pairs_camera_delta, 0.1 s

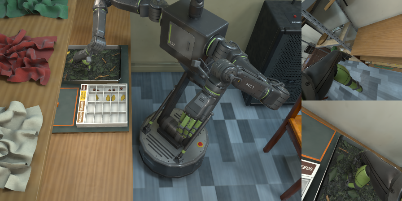R -388 -175 1654, -7 64 76, -98 -19 7, 18, tips 17 24 107, 17 70 108, 6 44 74, -10 40 66, -22 39 60. L 142 75 1050, -4 64 77, 72 -51 47, 96, tips 15 12 123, 21 -106 124, 4 -106 125, -13 -107 122, -28 -104 102. Base. Camera 1231, 5 -64 -77

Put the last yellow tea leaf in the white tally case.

R: position x=-31 y=-37 z=+29 rotation rx=-0.4 ry=+5.8 rz=+6.9 grip=-1 thumb thumb_x=-1 thumb_y=+1 thumb_z=-1 index index_x=+0 index_y=+0 index_z=+0 middle middle_x=+0 middle_y=+0 middle_z=+0 ring ring_x=+0 ring_y=+0 ring_z=+0 little little_x=+0 little_y=+0 little_z=+0 | L: position x=+0 y=+0 z=+0 | base forward=+0 left=+0 turn_left=+0.0
